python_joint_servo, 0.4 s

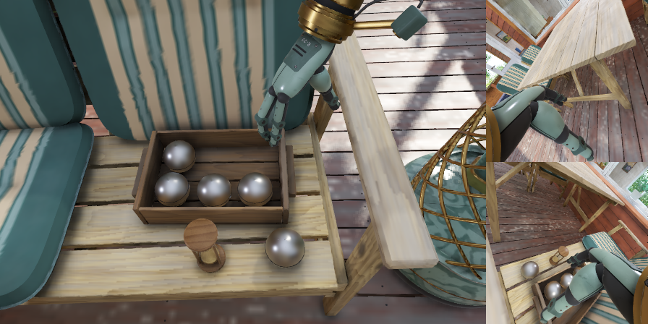R joints 141 19 -15 120 -25 11 21, 387 -273 618, -11 16 -98, 94 -29 -16, 81, tips 13 -10 103, 18 89 104, 3 90 105. L joints 142 10 -19 85 40 -25 -52, 499 295 729, 0 0 -100, -100 0 0, 81, tips 13 10 103, 18 -89 104, 3 -89 105. Torso joints 408. Camera 633 -100 948, -35 -45 -82, -73 68 -7
right.servo_j([2.469, 0.330, -0.261, 2.094, -0.431, 0.184, 0.363])
right.gripper.move(0.081)
right.move_thumb(0.013, -0.010, 0.103)
right.move_index(0.018, 0.089, 0.104)
right.move_middle(0.003, 0.090, 0.105)
left.servo_j([2.476, 0.179, -0.328, 1.489, 0.690, -0.434, -0.899])
left.gripper.move(0.081)
left.move_thumb(0.013, 0.010, 0.103)
left.move_index(0.018, -0.089, 0.104)
left.move_middle(0.003, -0.089, 0.105)
torso.move(0.408)

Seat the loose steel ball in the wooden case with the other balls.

right.servo_j([2.271, 0.274, -0.075, 1.640, -0.257, -0.190, 0.525])
left.servo_j([2.479, 0.180, -0.328, 1.493, 0.689, -0.433, -0.901])
